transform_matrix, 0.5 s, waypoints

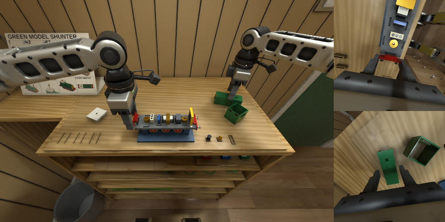R 555 -275 73, 0 0 -100, -94 33 0, 54. L 388 113 94, -1 -1 -100, -100 0 1, 55. Base. Head 0 45. Camera 121 0 394, 71 0 -71, 0 -100 0
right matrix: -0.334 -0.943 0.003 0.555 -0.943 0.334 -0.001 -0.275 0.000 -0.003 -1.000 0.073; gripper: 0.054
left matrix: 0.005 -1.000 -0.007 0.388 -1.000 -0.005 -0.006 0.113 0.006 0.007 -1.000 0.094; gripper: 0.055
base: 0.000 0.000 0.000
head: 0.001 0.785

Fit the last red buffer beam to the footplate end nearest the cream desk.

right matrix: -0.334 -0.943 0.003 0.555 -0.943 0.334 -0.001 -0.274 0.000 -0.003 -1.000 0.043
left matrix: 0.005 -1.000 -0.006 0.388 -1.000 -0.005 -0.008 0.113 0.008 0.006 -1.000 0.079; gripper: 0.050
